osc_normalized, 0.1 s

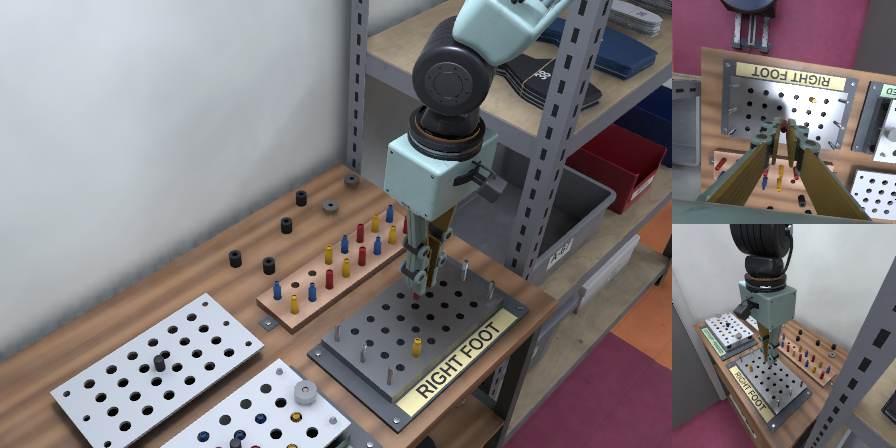R 657 467 963, 2 1 -100, -20 98 1, 10. Base. Camera 153 949 1688, 61 -41 -68, -54 -84 1

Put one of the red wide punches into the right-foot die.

[-0.075, -0.039, -0.039, 0.000, 0.000, 0.000, 0.91, 0.000, 0.000, 0.000]
